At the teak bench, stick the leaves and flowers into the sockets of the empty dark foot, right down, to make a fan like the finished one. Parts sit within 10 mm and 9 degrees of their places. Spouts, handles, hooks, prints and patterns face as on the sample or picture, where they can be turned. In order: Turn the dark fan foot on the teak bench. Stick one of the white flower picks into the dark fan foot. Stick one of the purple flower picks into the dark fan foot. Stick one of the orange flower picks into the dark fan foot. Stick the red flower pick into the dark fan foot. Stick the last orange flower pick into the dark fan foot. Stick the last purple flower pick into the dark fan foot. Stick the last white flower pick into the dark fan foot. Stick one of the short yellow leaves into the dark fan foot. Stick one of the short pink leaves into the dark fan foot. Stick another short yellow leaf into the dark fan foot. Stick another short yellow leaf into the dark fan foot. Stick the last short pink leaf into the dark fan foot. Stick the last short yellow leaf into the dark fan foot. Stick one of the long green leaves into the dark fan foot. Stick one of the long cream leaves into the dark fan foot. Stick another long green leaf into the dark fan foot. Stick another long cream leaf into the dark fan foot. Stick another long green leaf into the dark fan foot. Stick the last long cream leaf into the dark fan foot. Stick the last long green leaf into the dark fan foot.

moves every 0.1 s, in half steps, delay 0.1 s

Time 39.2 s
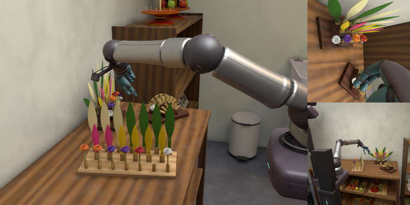C521 R471598528551585517458507590039t515520624i523573626m506574625r490540566l479539560e523541437

B510508500
hold
hold
hold
hold
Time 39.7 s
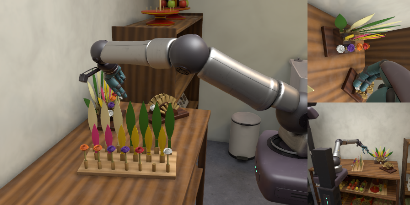C521 R467597527550585517458507590039t515520624i523573626m506574625r490540566l479539560e521540435

hold
hold
hold
R501496487
R500492473500502503500
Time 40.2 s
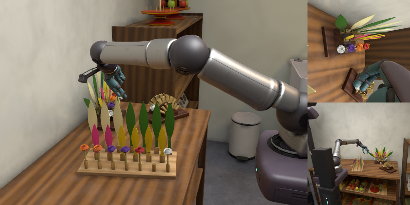C521 R466597526550585517458507590039t515520624i523573626m506574625r490540566l479539560e521540435

R497476451500506507500
R496458432499512513500
R494440416500518520500
R494434406499524526500
R493446401498528528500
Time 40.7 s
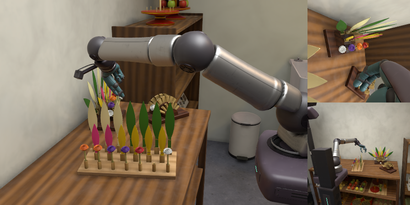C521 R465591514544589514464504593039t515520624i523573626m506574625r490540566l479539560e525535426

R492472400498528528500
R493512401498528528500
R496548405497530530500
R497578414498530531500e510520429
R497596421497532534500e506532429
